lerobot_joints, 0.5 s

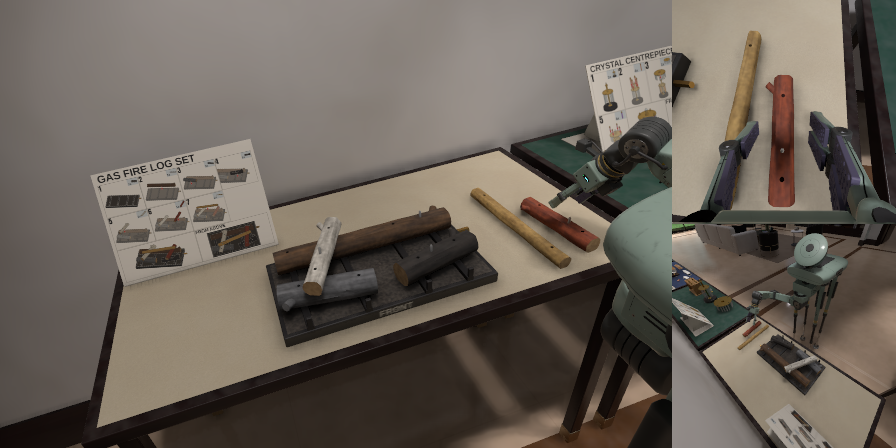R joints 93 79 -62 121 -96 87 18, 669 -234 101, 56 6 -82, 10 -99 0, 64. Torso joints 606. Base. Camera -48 498 711, 81 -17 -57, -29 -95 -12
{"j1.pos": 93.3, "j2.pos": 79.3, "j3.pos": -62.0, "j4.pos": 121.4, "j5.pos": -96.3, "j6.pos": 86.8, "j7.pos": 18.4, "grip.pos": 53, "t1.pos": 606.1, "forward.pos": 0.0, "left.pos": 0.0, "turn_left.pos": 0.0}

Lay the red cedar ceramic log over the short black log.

{"j1.pos": 94.2, "j2.pos": 77.6, "j3.pos": -64.7, "j4.pos": 123.0, "j5.pos": -98.9, "j6.pos": 85.9, "j7.pos": 19.0, "grip.pos": 53, "t1.pos": 606.1, "forward.pos": 0.2, "left.pos": 0.2, "turn_left.pos": 0.0}
